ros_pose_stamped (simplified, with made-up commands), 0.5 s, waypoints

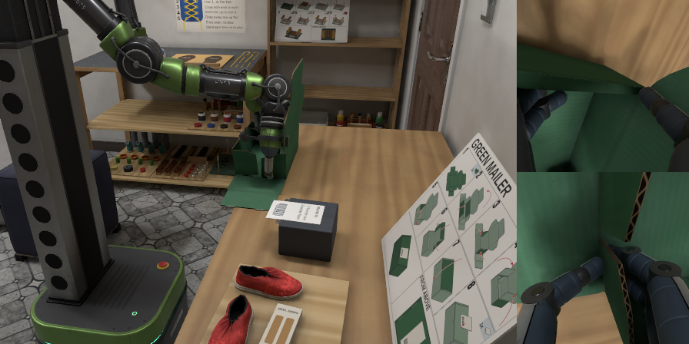R 621 -107 819, -4 21 -98, -1 98 21, 0, tips 0 -6 142, 12 8 147, -12 8 147. L 619 117 876, 57 15 -81, 78 22 59, 72, tips 0 45 145, 12 -45 147, -12 -44 147. Base. Camera 795 -1217 1378, -17 88 -44, 98 18 -1
right_pose: {position: {x: 0.6211, y: -0.1074, z: 0.8189}, orientation: {x: 0.008, y: -0.994, z: -0.106, w: 0.020}}
right_gripper: {position: 0.0000}
right_thumb: {thumb_x: 0.0000, thumb_y: -0.0059, thumb_z: 0.1425}
right_index: {index_x: 0.0115, index_y: 0.0080, index_z: 0.1468}
right_middle: {middle_x: -0.0115, middle_y: 0.0080, middle_z: 0.1471}
left_pose: {position: {x: 0.6186, y: 0.1166, z: 0.8762}, orientation: {x: 0.574, y: 0.758, z: 0.244, w: 0.191}}
left_gripper: {position: 0.0721}
left_thumb: {thumb_x: 0.0000, thumb_y: 0.0450, thumb_z: 0.1455}
left_index: {index_x: 0.0115, index_y: -0.0446, index_z: 0.1468}
left_middle: {middle_x: -0.0115, middle_y: -0.0437, middle_z: 0.1466}
base: {forward: 0.0000, left: 0.0000, turn_left: 0.000}

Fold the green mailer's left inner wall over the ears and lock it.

right_pose: {position: {x: 0.6142, y: -0.1074, z: 0.8067}, orientation: {x: 0.007, y: -0.994, z: -0.104, w: 0.027}}
right_thumb: {thumb_x: 0.0000, thumb_y: 0.0040, thumb_z: 0.1380}
right_index: {index_x: 0.0115, index_y: -0.0054, index_z: 0.1407}
right_middle: {middle_x: -0.0115, middle_y: -0.0052, middle_z: 0.1409}
left_pose: {position: {x: 0.6173, y: 0.1190, z: 0.8762}, orientation: {x: 0.577, y: 0.756, z: 0.247, w: 0.187}}
left_gripper: {position: 0.0713}
left_thumb: {thumb_x: 0.0000, thumb_y: 0.0447, thumb_z: 0.1455}
left_index: {index_x: 0.0115, index_y: -0.0431, index_z: 0.1463}
left_middle: {middle_x: -0.0115, middle_y: -0.0439, middle_z: 0.1465}
